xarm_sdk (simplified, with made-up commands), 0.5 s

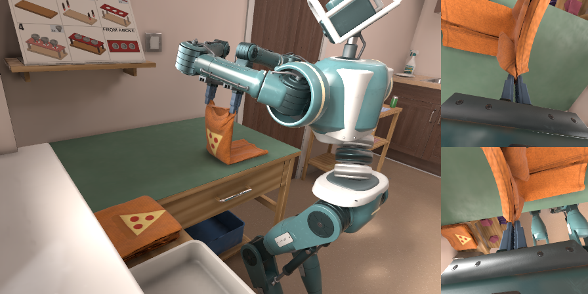R 320 187 230, -1 19 -98, -2 -98 -19, 4. L 477 182 225, 1 19 -98, 2 98 19, 6. Base. Camera -422 891 516, 69 -61 -39, -64 -77 7
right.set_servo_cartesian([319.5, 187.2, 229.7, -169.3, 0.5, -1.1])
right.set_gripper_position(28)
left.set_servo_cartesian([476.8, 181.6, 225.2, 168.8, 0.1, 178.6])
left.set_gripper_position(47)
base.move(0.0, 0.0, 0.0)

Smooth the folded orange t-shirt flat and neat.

right.set_servo_cartesian([322.8, 148.9, 202.0, -161.6, 0.5, -1.0])
right.set_gripper_position(0)
left.set_servo_cartesian([479.8, 142.2, 196.9, 160.8, 0.2, 178.7])
left.set_gripper_position(37)
base.move(0.0, 0.2, 0.0)
